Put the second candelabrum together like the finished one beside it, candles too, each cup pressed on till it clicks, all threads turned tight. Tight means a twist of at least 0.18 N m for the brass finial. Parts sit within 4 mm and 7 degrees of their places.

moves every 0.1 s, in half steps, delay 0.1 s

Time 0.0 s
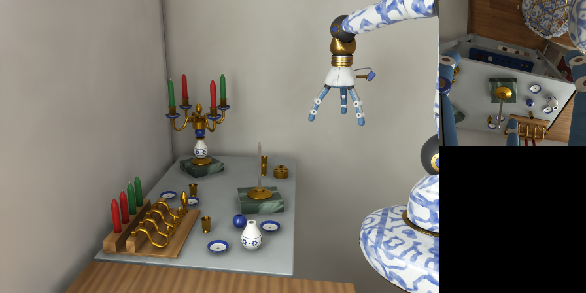C518 R588577545501600500454501411142t500418647i571541647m429541647e627500475

hold
R500498500t500506500i495497500m505497500
R500494500500502500500t500512500i490494500m510494500
R500492500t500511500i490494500m510494500
Rt500509499i491495499m509495499
Rt500506500i491495500m509495500
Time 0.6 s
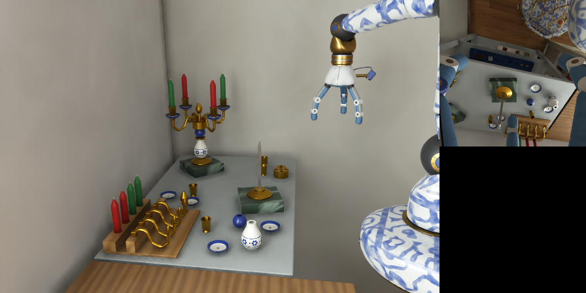C518 R588575545501600500453501412123t500430647i560535647m440535647e627500474

Rt500505500i490495500m510495500
Rt500506500i490494500m510494500
Rt500507500i490494500m510494500
Rt500508500i490494500m510494500 B503497503
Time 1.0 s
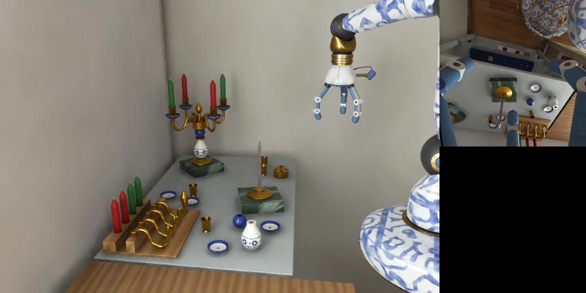C518 R588575545501600500453501412101t500438647i549528647m451528647e627500474

Rt500508500i490494500m510494500 B509489508
Rt500508500i490494500m510494500 B517478516
Rt500508500i490494500m510494500 B524467523
Rt500508500i489494500m511494500 B531460530
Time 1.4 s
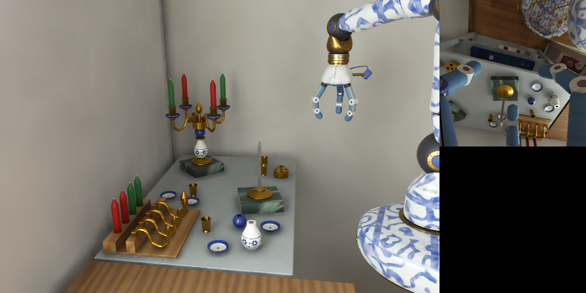C518 R584575550501600500456501410076t500448647i537521647m463521647e625500484

Rt500511500i489494500m511494500 B536454534
Rt500512500i495497500m505497500 B540450537
Rt500512500i496498500m504498500 B541448538
Rt500512500 B541449538
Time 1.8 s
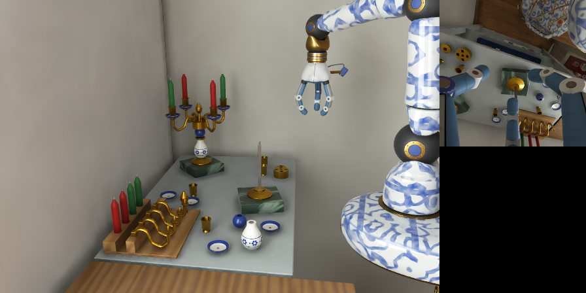C518 R570575568501600500465501406052t500461647i527516647m473516647e617500507

Rt500508498i487493496m512493496 B538453536
Rt500500499i499499500m501499500 B534458532
Rt500502500 B527465526
B520473519
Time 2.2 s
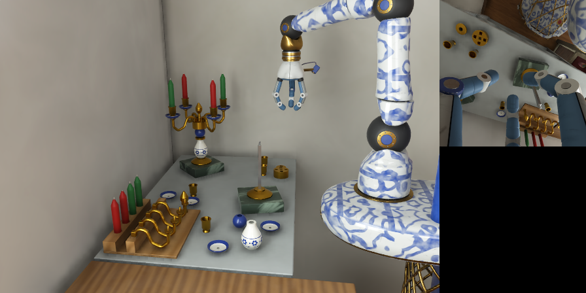C518 R555576585501600500475500403038t500469646i521512646m479512646e608500527

B512484512
hold
hold
hold
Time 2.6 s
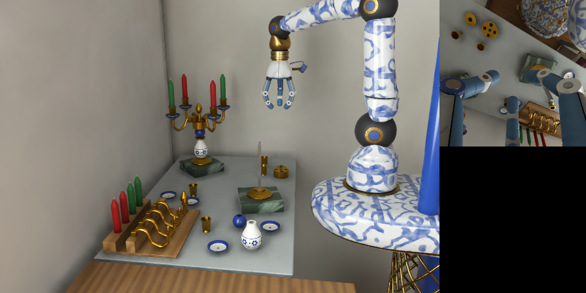C518 R550576589501600500477500403041t500471646i525514647m475514647e606500531

hold
hold
hold
hold
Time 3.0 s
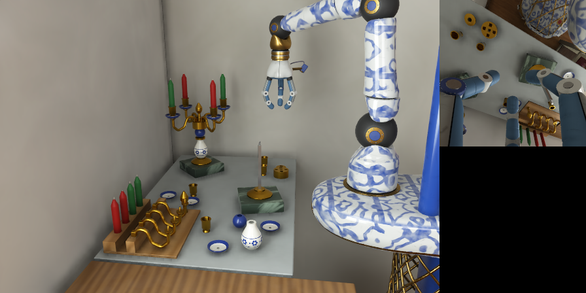C518 R550576589501600500477501403041t500471646i525514647m475514647e606500531

hold
R495502496
R477506484500502500500
R449516460502506499500
R419526429502510499500
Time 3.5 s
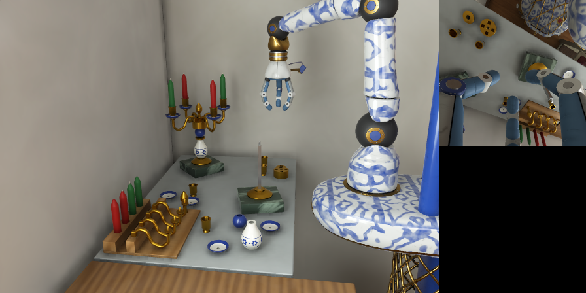C518 R545577585501600501476501403041t500471646i525514647m475514647e605500531

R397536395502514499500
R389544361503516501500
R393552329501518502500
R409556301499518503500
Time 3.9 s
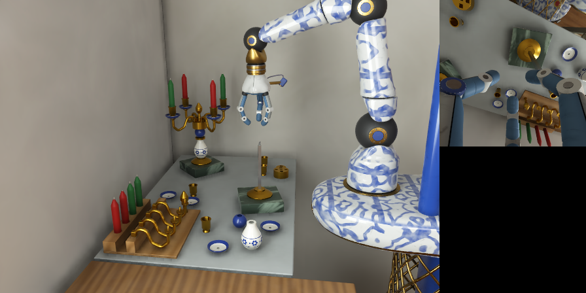C518 R523586558502600503465504406041t500471646i525514647m475514647e596501530

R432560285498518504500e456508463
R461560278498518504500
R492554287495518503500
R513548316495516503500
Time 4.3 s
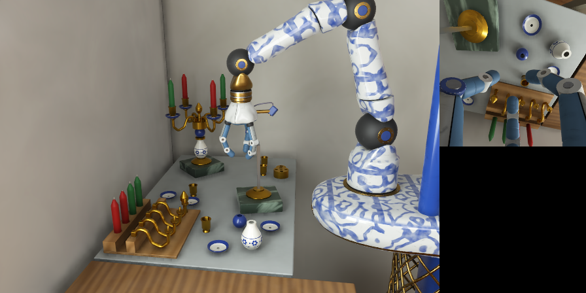C518 R513598514501600503453503412041t500471646i525514647m475514647e587502522

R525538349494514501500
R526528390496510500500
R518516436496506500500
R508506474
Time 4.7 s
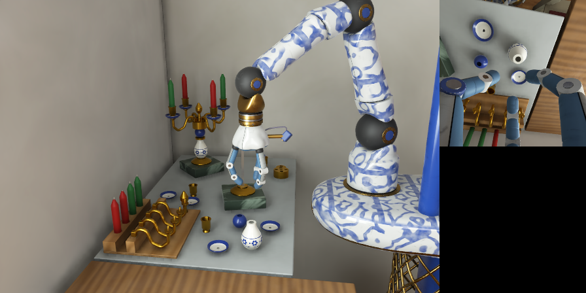C518 R518605490500600501447501415041t500471646i525514647m475514647e585504516

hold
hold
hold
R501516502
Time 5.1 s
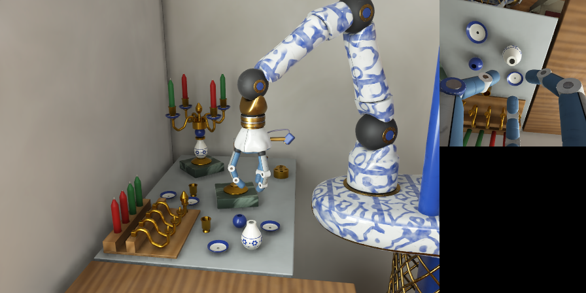C518 R518605489500600500446500416041t500471646i525514647m475514647e585504516

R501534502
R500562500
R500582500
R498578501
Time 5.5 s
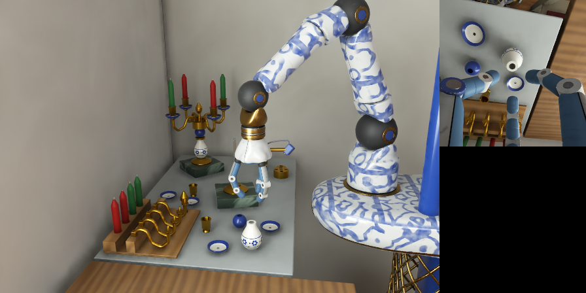C518 R518617489500600500447500415041t500471646i525514647m475514647e579506514

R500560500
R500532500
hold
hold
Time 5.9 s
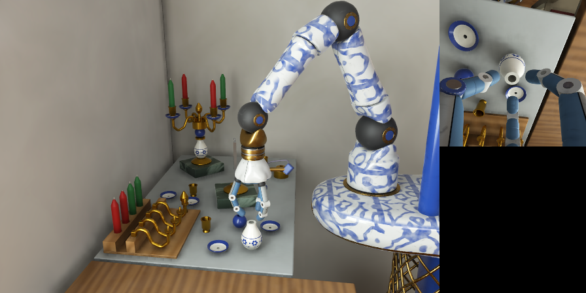C518 R518625489500600500447500415041t500471646i525514647m475514647e574508512

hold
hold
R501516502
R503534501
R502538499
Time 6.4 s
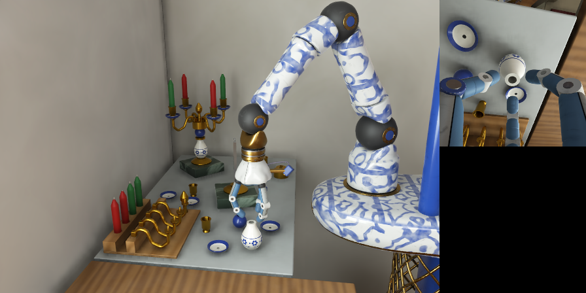C518 R518628489500600500447500415041t500471646i525514647m475514647e573509512

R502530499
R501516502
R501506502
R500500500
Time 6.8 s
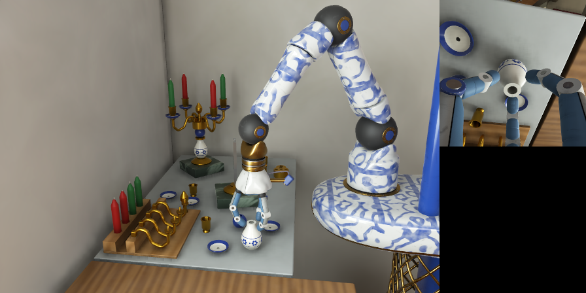C518 R518632489500600500447500415041t500471646i525514647m475514647e570511511

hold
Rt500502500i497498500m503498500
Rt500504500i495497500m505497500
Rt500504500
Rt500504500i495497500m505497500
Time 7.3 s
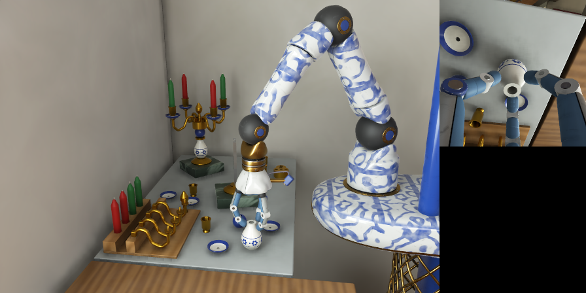C518 R518632489500600500447500415033t500475646i521512647m479512647e570510511

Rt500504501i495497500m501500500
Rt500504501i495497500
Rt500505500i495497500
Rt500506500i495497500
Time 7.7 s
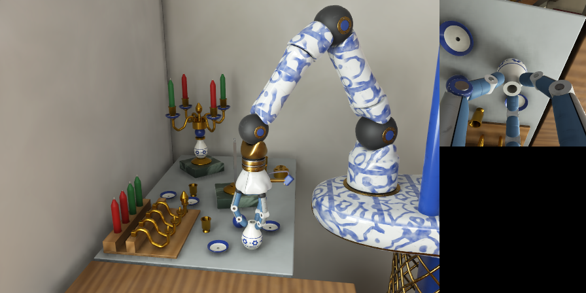C518 R518632489500600500447500415025t500480647i516509647m479512647e570510511

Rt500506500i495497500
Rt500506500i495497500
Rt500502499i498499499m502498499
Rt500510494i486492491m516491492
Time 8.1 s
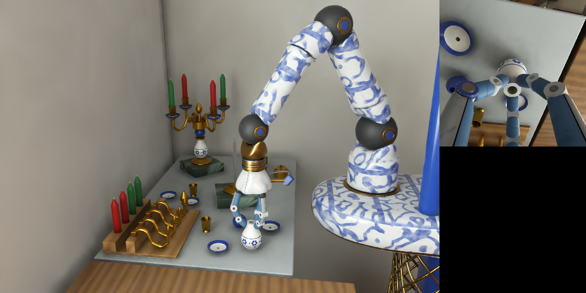C518 R518632489500600500447500415020t500485647i512507648m478513647e570510511

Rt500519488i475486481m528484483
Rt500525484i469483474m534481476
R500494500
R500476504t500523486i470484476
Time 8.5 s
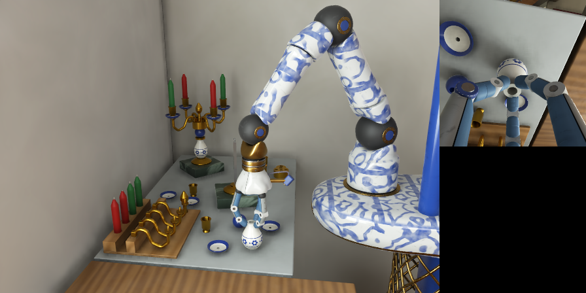C518 R518632489500600500447500415016t500487645i510505646m480512646e570510511

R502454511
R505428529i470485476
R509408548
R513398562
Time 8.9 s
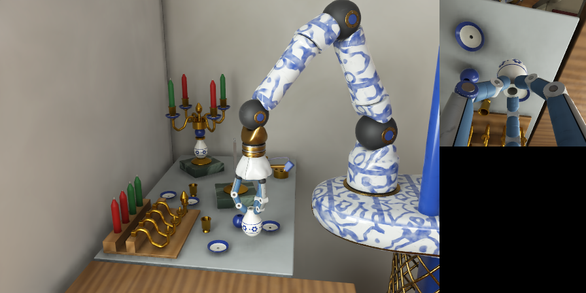C518 R519619494500600500447500415016t500487645i510505646m480512646e580505516

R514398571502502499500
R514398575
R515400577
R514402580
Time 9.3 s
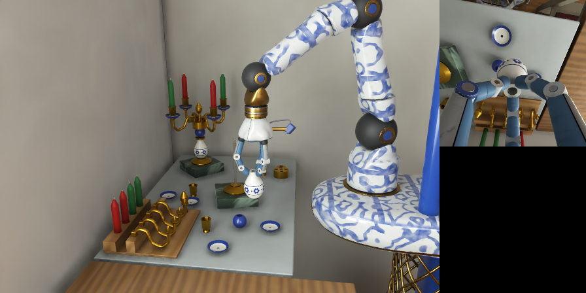C518 R522598510499600500446500416016t500487645i510506646m480512646e595501523

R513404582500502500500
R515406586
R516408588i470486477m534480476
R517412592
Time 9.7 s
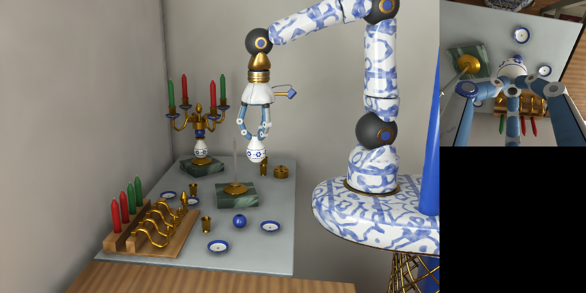C518 R526578527499600499445499417016t500487645i510506646m480512646e606499527

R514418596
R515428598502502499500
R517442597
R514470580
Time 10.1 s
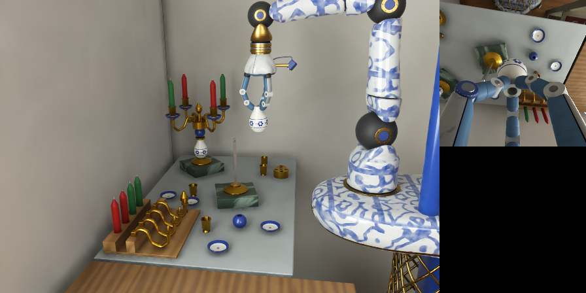C518 R529563547499600499444499417016t500487645i510506646m480511646e609499528

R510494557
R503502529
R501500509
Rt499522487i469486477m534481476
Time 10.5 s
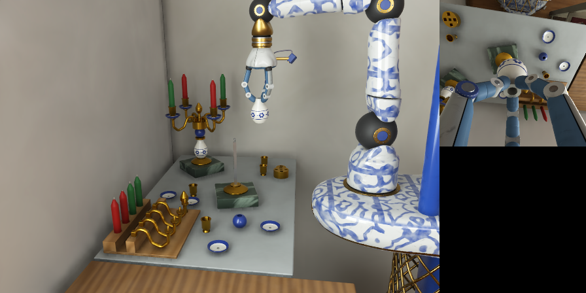C518 R531562554500600500444500417016t500487645i510506646m480511646e608499529

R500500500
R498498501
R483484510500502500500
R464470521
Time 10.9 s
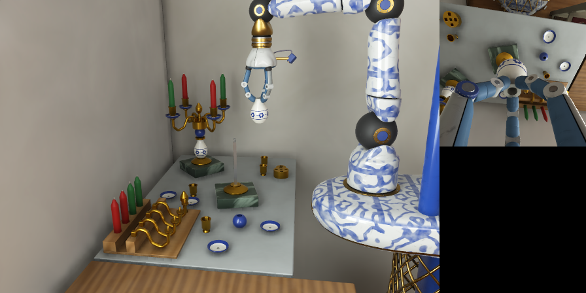C518 R530561555500600500444500417016t500487645i510506646m480512646e607499529

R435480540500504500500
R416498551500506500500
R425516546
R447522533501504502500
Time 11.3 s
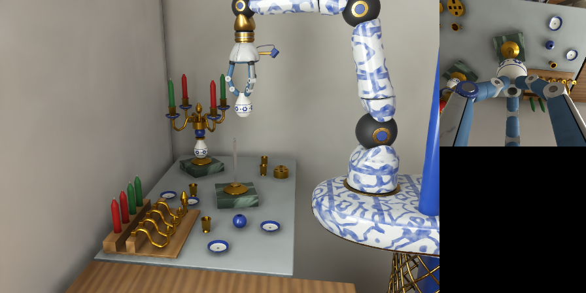C518 R515560564501600500441500419016t500487645i510506646m480512646e589502531

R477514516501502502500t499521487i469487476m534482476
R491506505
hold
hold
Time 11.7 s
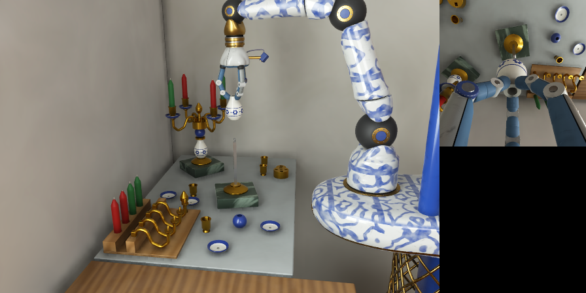C518 R512562566500600500441500420016t500488645i510506646m480512646e585503532

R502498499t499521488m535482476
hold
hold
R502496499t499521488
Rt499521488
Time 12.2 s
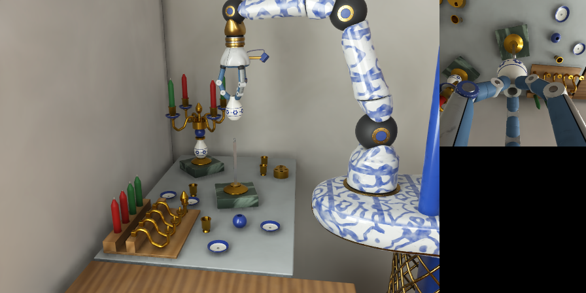C518 R512562566500600500441500420016t500488645i510506646m480512646e586503532

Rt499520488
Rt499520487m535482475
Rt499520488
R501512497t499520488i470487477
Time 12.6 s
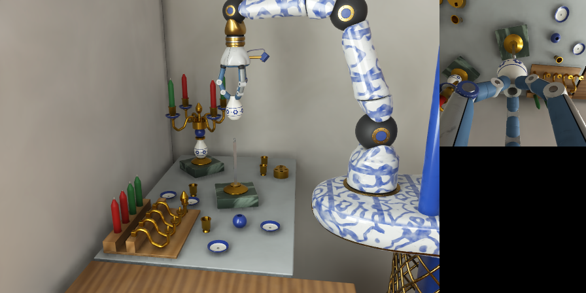C518 R512562566500600500441500420016t500488645i510506646m480512646e586503532

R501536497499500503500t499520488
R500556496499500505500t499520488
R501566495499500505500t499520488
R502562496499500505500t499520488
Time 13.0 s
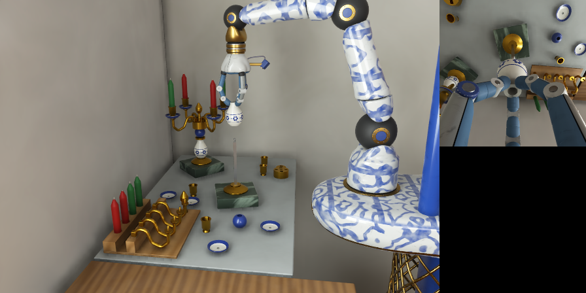C518 R512571565498600499441498420016t500488645i510506646m480512646e587502531

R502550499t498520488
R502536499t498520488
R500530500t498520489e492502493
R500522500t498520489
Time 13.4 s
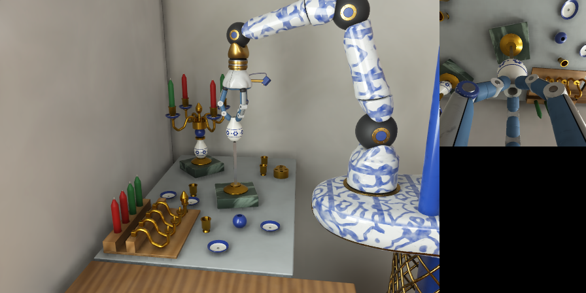C518 R512581565496600499441497419016t500488645i510506646m480512646e587503531

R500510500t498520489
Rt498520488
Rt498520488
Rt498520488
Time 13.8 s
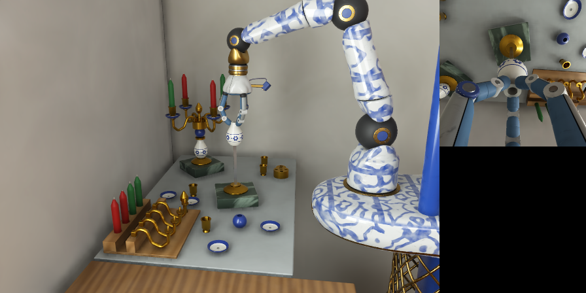C518 R512583565496600499441497419016t500488646i510506646m480512646e586503531

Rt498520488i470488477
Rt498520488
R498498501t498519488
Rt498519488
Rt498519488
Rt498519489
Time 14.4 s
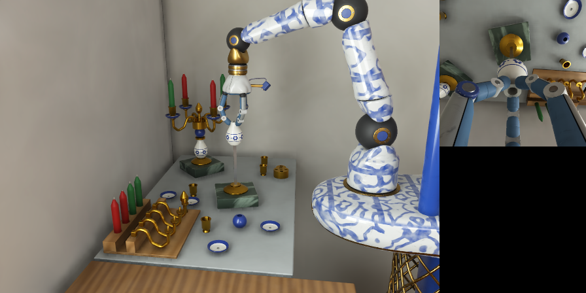C518 R512583565496600499441497419016t500488645i510506646m480512646e586503531

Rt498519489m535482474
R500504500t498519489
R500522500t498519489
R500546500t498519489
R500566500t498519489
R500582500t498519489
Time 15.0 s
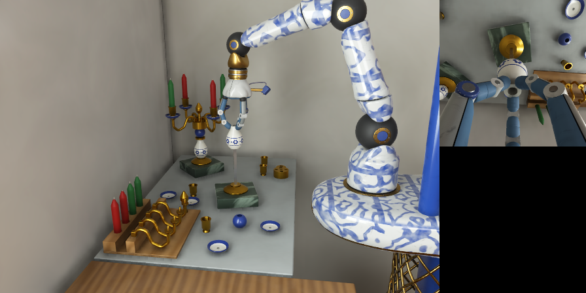C518 R512590565496600499441497419016t500488645i510506646m480512646e584504531

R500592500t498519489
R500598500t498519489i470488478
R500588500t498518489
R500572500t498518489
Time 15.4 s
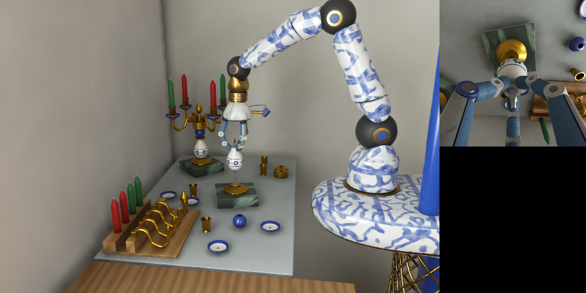C518 R512610565496600499441497419016t500488645i510506646m480512646e575507532

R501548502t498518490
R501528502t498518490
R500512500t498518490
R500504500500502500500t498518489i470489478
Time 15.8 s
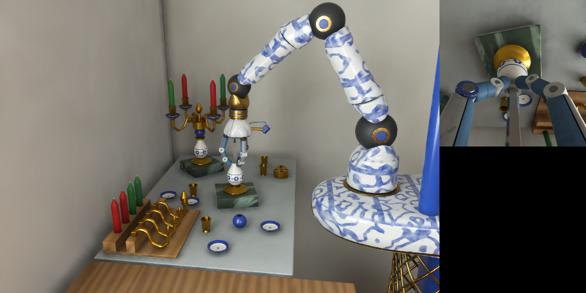C518 R512619565496600499441497419016t500488645i510506646m480512646e572508533

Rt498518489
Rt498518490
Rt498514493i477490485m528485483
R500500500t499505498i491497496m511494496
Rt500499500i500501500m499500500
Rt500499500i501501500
